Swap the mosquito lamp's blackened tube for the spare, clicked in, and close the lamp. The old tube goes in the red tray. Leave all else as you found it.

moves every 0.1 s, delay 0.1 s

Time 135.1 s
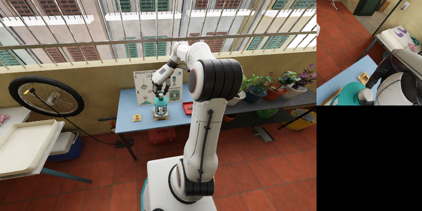C549 R505621386500600500411500454013t522542676i522591678m509562604r486557592l470555584e534535305 E491549

R501499499500523500500t501514496i501486496m500500495r500500496l501501496
R501500498501536501500m500500496r500500496l501501496
R500500499502546501500m500500496r500501496
R501500499502547500500m500500496r500501496l500501497
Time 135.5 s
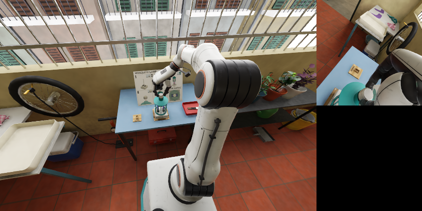C549 R504621386500600499400500504012t521543676i522590678m509562597r486557586l470557578e535529291 E491549

R501500499502544500500m500500496r500501496l500501497
R501500499502541500500m500500496r500501496l500501497
R501500499502534500500m500500496r500501497l500501497
R501500499502528500500
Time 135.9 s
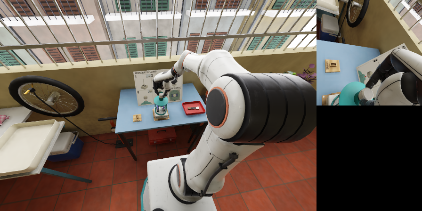C549 R504621386500600498421501561012t521543676i521591678m509562592r486558581l469558574e534526273 E491549

R501501499502526500500m500502498r499502498l500501498
R501501499502526499500
R500501499502523499500
R500501499501521499500
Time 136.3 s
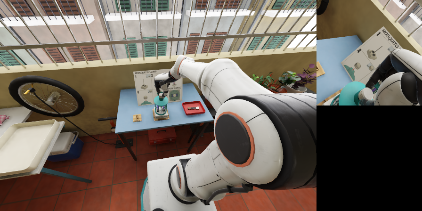C549 R504621386499600499445500584012t521543676i521591678m509564590r486560580l469559572e534526265 E491549

R501501499501520499500
R501501500501519499500
R500501499500519500500
R500501499500519500500
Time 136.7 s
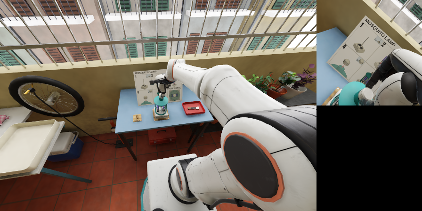C549 R504621386499600500473500596012t521543676i521591678m509564590r486560580l469559572e535526259 E491549

R501501499500520499500
R501501499500520499500
R501501499500520499500
R501501499500521499500
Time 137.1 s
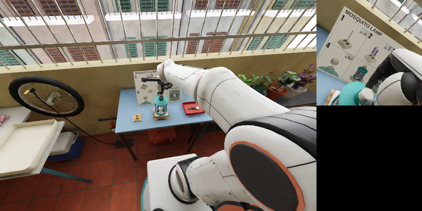C549 R504621386499600500503500600012t521543676i521591678m509564590r486560580l469559572e536526258 E491549

R500501500500521499500
R500501500499526499500
R501501499499534499500
R501501499499540499500
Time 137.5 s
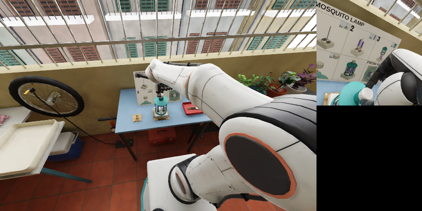C549 R504621386499600500541500591012t521543676i521591678m509564590r486560580l469559572e536526262 E491549

R501501500499545499500
R501501500499549499500
R501501500498551499500
R501501499498552500500
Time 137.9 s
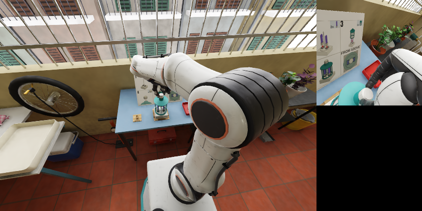C549 R505621386499600502590500544012t521543676i521591678m509564590r486560580l469559572e528527277 E491549

R501502499498554500500
R501501499498556500500
R501502499498556501500
R501502499498556501500
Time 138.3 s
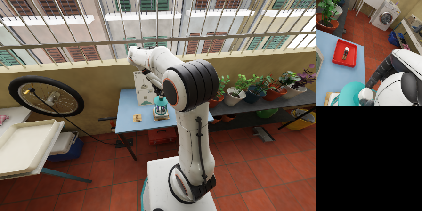C549 R505621386500600502593500463013t521543676i521591678m509564590r486560580l469559572e518534299 E491549

R501502498498556502500
R501502498498556502500
R501501498499553502500
R500502498499548502500
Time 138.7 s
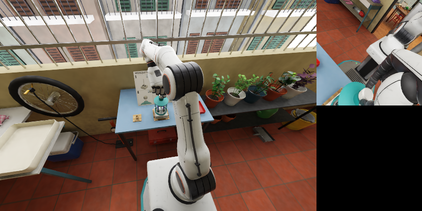C549 R505621386501600501535501406013t521543676i522590677m509564590r486560580l469559572e518543316 E491549

R500501498499542502500
R500501499499525503500
R500501499500508503500
hold
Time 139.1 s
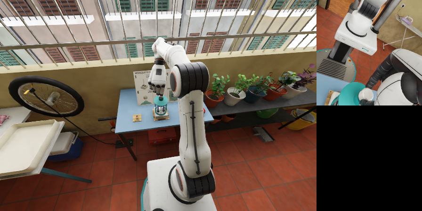C549 R505621386501600500486500401013t521543676i522590677m509564590r486560580l469559572e524545320 E491549

hold
R500499499t502511498i502490498m500500499r500501499
R500497499500499501500t501504499i501497499m500500499r500501500
R500497498500494501500t500499500i500501500m500500501r500499500
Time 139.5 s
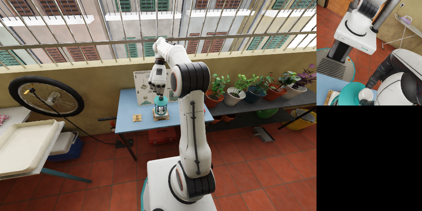C549 R505621386500600500487500401013t521542676i522591678m509564589r486560579l469559572e524544319 E491549

R500498498500487500500t500499500m500500501r500499500
R500498499500474500500t500498500i500501500
R499499499500462500500t500498500i500502500
R499500499500454500500t500494500i500506500m500499502r500500502l500499502
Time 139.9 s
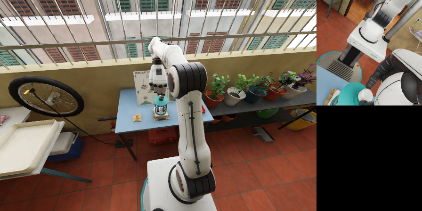C549 R505620386499600500515501401017t521540676i522592678m509564590r486559580l469559572e522544319 E491549

R499500499500448499500m500499507r500499505l501496504
R500499499500444498500m500499508l500499506
R500498499500442498500i500502500m500500509r500498509l501499504
R499498499500443499500t500499500m500500503r500499507l501499507
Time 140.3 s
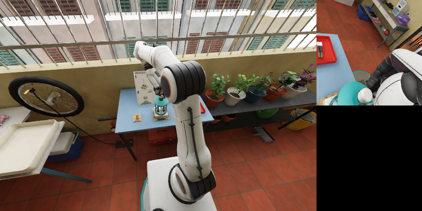C549 R505621386499600500581501442024t521535676i522598678m509562597r486558585l469557577e517540310 E491549

R499498499500444499500m499500503r500499506
R500498499501445500500m499500503r500500503l501499505
R500498499501446500500r500500503
R500498498501448500500i499500500m500500503
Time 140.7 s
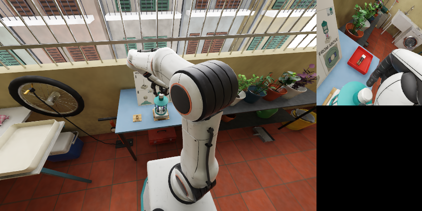C549 R505621386500600499597501523025t521534676i522599678m509562602r486557592l470555584e521530290 E491549

R500499498502449500500m500500503
R500499498502450501500
R500498498501457501500
R501498499502465501500
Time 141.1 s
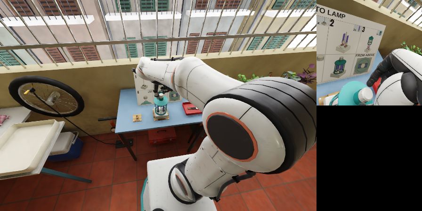C549 R504621386501600498555501583025t521534676i521600678m509562605r486557594l470555584e532526270 E491549

R501499499502469501500
R501499498501471501500
R501498499501475501500
R502499500501478501500
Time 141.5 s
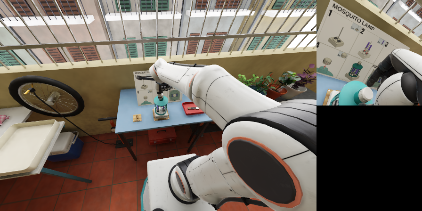C549 R504621386501600499508501600025t521534676i521600678m509562605r486557594l470555584e536526259 E491549

R502499500501480501500
R502499500500480501500
R501499500500480501500
R501499500500481502500
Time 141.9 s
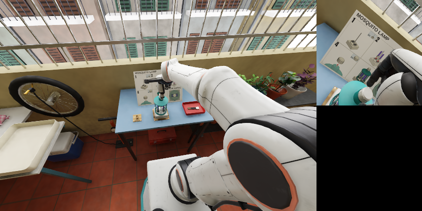C549 R504621386501600499477501597025t521534676i521600678m509562605r486557594l470555584e536526259 E491549

R501499500500480502500
R501499500500480501500
R501499500500479501500
R501499500500479501500
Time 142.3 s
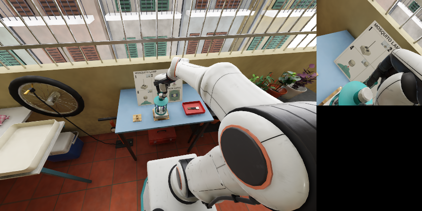C549 R504621386501600500452501588025t521534676i521600678m509562605r486557594l470555584e535526261 E491549

R501499501500479501500
R501500500500476501500
R501499500500471501500
R501499500499468501500
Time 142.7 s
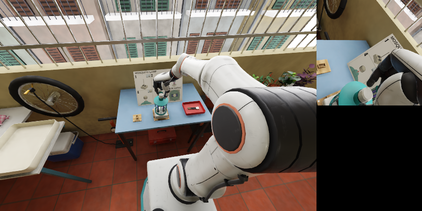C549 R504621386501600501424500565025t521534676i521600678m509562605r486557594l470555584e534526268 E491549

R501500500499466501500
R501500500499460500500
R501499500498456500500
R501500500498454500500
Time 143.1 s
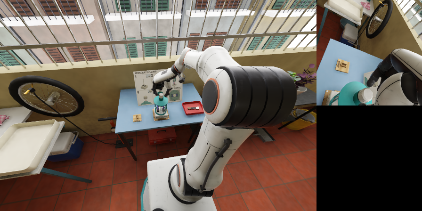C549 R504620386501600502401500515025t521534676i521600678m509562605r486557594l470555584e535528283 E491549

R501500499498451500500
R500500499497460500500
R500500500497480500500
hold
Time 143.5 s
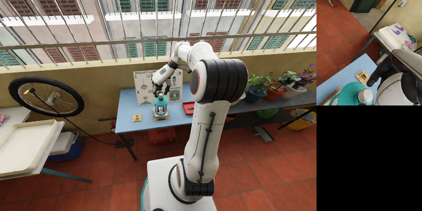C549 R504620385499600502411500454025t521534676i521600678m509562605r486557594l470555584e534534302 E491549

hold
hold
R500500500t500505500i500496500
Rt500510500i500490500
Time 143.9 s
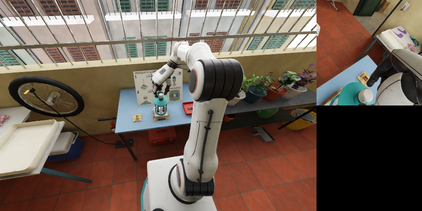C549 R505621386500600500412500453025t521534676i521600678m509562605r486557594l470555584e534535305 E491549

Rt500511500i500489500
Rt501500500i500499500
R501499499500501500500t500503499i500498499m500500499r500500499l500501499
R500500499500503500500t501508497i501492497m500500496r500500496l500501497
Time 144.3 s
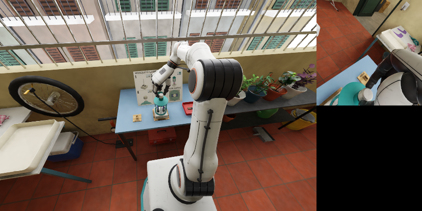C549 R505621386500600500412500453015t521541677i522593678m509562605r486557594l470555584e534535305 E491549

R500500499500512500500t501515496i502485496l501501496
R501499499500523500500m500500495r500500496l501501496
R501499498501536500500i501488497m500500495r500500496l501501496
R501500499501547500500r500500496
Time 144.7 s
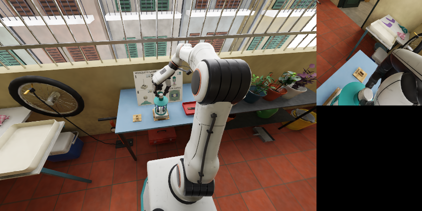C549 R504621386500600499403500477012t521543676i522590677m509562600r486557589l470557580e535533301 E491549

R501500499502548500500m500500496r500501496l500501497
R501500499502544500500i502488497m500500496r500501496l500501497
R501500499503541500500
R501501499503535500500m500500496r499501496l500501497
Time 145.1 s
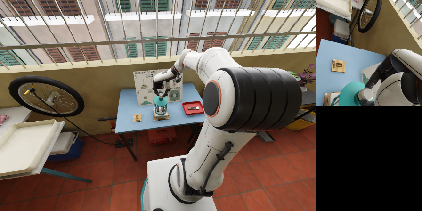C549 R504621386500600498410501544012t521543676i522590677m509562594r486558584l470558576e535527282 E491549

R501501499502529500500
R501501499502526500500m500501497r499501497l500501498
R501501499502525499500m500501497r500502498
R500501499501523499500
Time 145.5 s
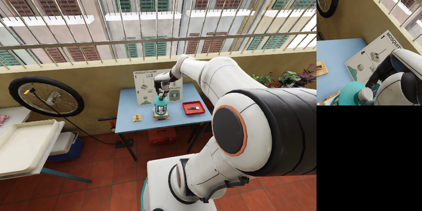C549 R504621386499600499438500579012t521543676i522590677m509563590r486559580l469559573e534526267 E491549

R500501500501521499500
R501501500501520499500
R501501499501519499500
R500501499500519499500
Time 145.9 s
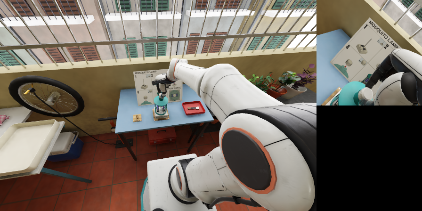C549 R504621386499600500467500594012t521543676i522590677m509563589r486560580l469559572e535526260 E491549

R500501499500519499500
R500501500500519499500
R500501499500520499500
R501501499500521499500
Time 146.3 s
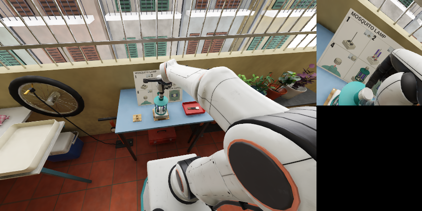C549 R504621386499600500500500600012t521543676i522590677m509563589r486560580l469559572e536526258 E491549

R501501500500521499500
R500501500500520499500
R500501499499526499500
R501501499499535500500
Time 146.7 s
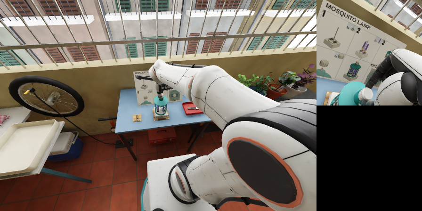C549 R504621386499600500528500596012t521543676i522591678m509563589r486560580l469559572e536526260 E491549

R501501500499540499500
R501501500499545499500t503513497m500501500r499501499
R501501500499549499500
R501501500498551499500
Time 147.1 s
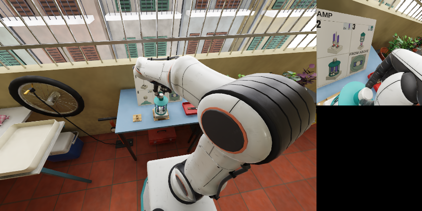C549 R505621386499600502580500560013t522543676i522590677m509564588r486560579l469559572e531526273 E491549

R501501500498553499500
R501501499498554500500
R501501499498555500500
R501501499498556501500
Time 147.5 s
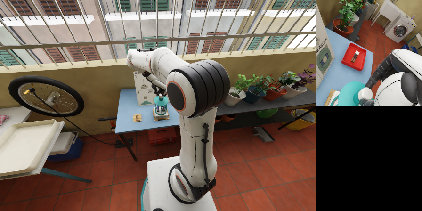C549 R505621386500600502599501484013t522543676i522590677m509564588r485561579l469559572e520532294 E491549

R501501499498557501500
R502501498498556501500
R502501499498556502500
R502501499499553502500
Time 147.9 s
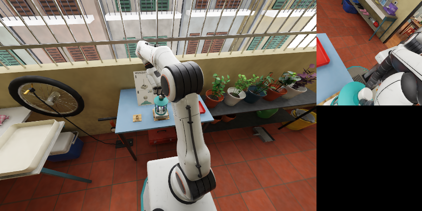C549 R505621386501600501553500415013t522543676i522590677m509564588r485561579l469559572e517541313 E491549

R502501499499548502500
R501500498500541502500
R501500498500525502500
hold
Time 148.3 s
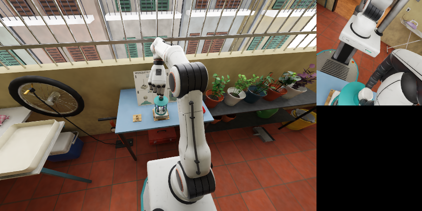C549 R505621386502600500489500401013t522543676i522590677m509564588r485561579l469559572e523545319 E491549

R501500499
hold
Rt501510498i501491498
R501498499t500503499i500497499
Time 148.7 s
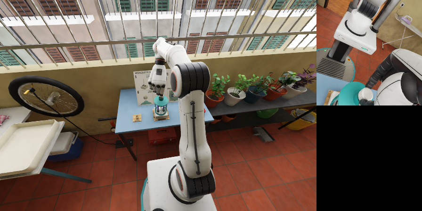C549 R505621386500600500486500401013t522543676i522590677m509564588r485561579l469559572e524544319 E491549

R501497499500499501500t500499500i500501500
R501497499500495500500t500499500i500501500
R500497499500487500500t500499500i500502500
R500499499500474500500t500498500i500502500
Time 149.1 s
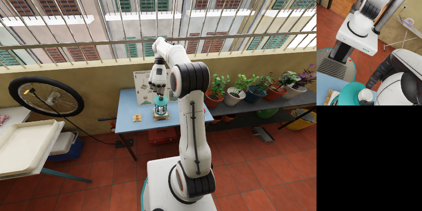C549 R505620386500600500495500400016t521541676i522592678m509564589r485561579l469559572e523544319 E491549

R500500499500462500500t500494500i500505500m500499502r500499502l500499502
R499500499500454499500t500494500i500505500m500500503r501496504l500500504
R499500499500448499500m500497511r500498508l500498504
R500499499500444499500i500502500m500498512r500499506l501497508
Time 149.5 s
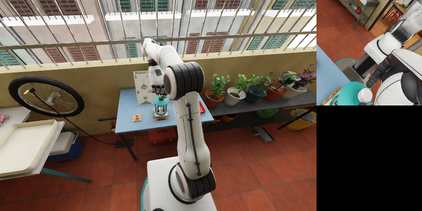C549 R505621386499600500549501413024t521535676i522597678m509564591r486558583l468559575e519543316 E491549

R500499499500442498500m500499510r500500504
R499498499500443499500m500499504r500500503l500501504
R499498499501443499500m499500503r500500503l501500503
R500498498501445499500r500500503
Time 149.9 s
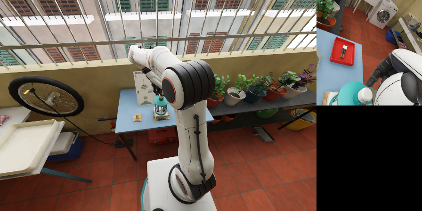C549 R505621386499600499598501481024t521534676i522599678m509561603r486558589l469557582e517535301 E491549

R500499498501447500500m500501502r500500503
R500499499501448500500r500500503
R500498498502449500500
R500498498502450501500
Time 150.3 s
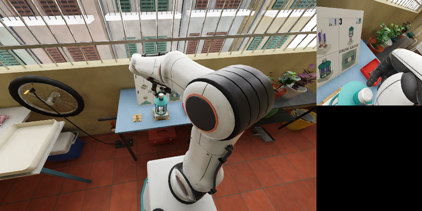C549 R505621387501600498575500566025t521534676i522599678m509561605r486557593l470556584e530526275 E491549

R500499498502457501500
R501499499502465501500
R501499499501469501500
R501498499501471502500
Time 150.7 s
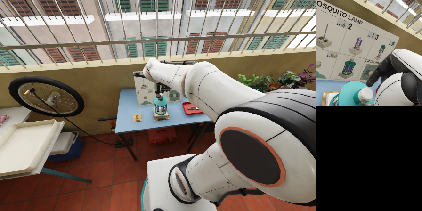C549 R504621386501600499527501596025t521534676i522599678m509561605r486557593l470556584e536526262 E491549

R501498499501475502500
R502499499501478501500
R501499500501480501500
R501499500501481501500
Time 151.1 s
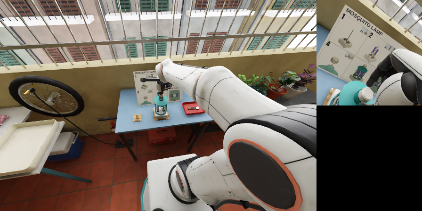C549 R504621386501600499496501600025t521534676i522599678m509561605r486557593l470556584e536526259 E491549

R501499500501481501500
R502499500500481501500
R502499500500480501500
R501499500500480501500
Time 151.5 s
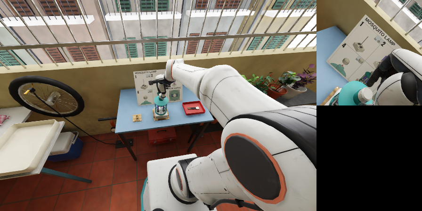C549 R505621386501600500467501594025t521534676i522599678m509561605r486557593l470556584e535526259 E491549

R500499500500480501500
R500500500500480501500
R501499500500479502500
R501499500499476501500
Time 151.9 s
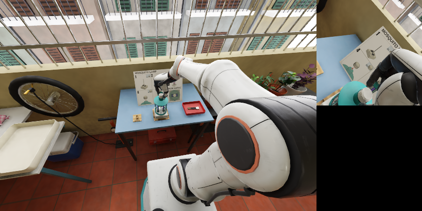C549 R504621386501600501439500579025t521534676i522599678m509561605r486557593l470556584e534526264 E491549

R501499500499472501500
R501500500499469501500
R501500500499466501500
R501500499499461500500
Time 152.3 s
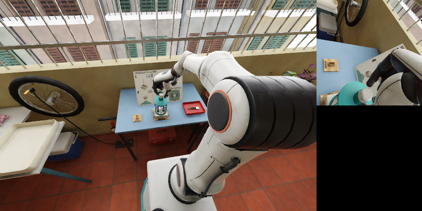C549 R504621386501600501411500546025t521534676i522599678m509561605r486557593l470556584e534526274 E491549

R501500499498457500500
R501500500498454500500
R501500500498451500500
R500500500497459500500
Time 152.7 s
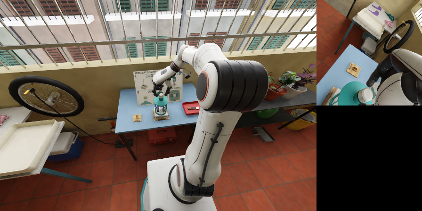C549 R505621386500600503402501481025t521534676i522599678m509561605r486557593l470556584e535530293 E491549

R500500500497477500500
R500500499
hold
hold
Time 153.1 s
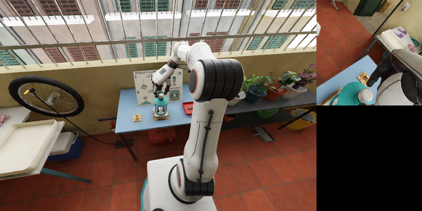C549 R505621386499600501412500453025t521534676i522599678m509561605r486557593l470556584e534535305 E491549

Rt500504500i499497500
R500500499t500509500i499492500
Rt500511500i500489500
Rt500502500i500496500
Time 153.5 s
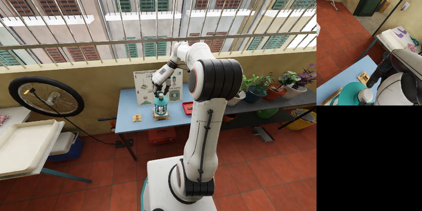C549 R505621386500600500412500453016t521540676i521594678m509561605r486557593l470556584e534535305 E491549

R501499499500501500500t501502499i501498499m500500499r500500499
R500500499500504500500t501507498i501494498m500500496r500500496l501500497
R500500499500513500500t501513496i502488496m500499495
R501499499500523500500i501489497m500500495r500500496l501501496
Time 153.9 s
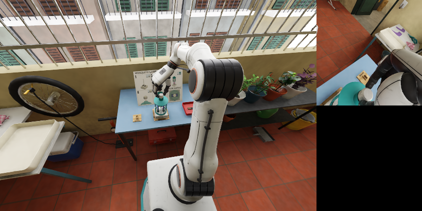C549 R504621386500600499408500461012t521542676i522590677m509561602r486557590l470556582e534534303 E491549

R501499498501536500500t501513497i501489497m500500495r500500496l501501496
R501500499501546500500m500500496r500500496
R501500499502547500500m500500496r500501496l500501497
R501500499502544500500m500500496r500501496l500501497
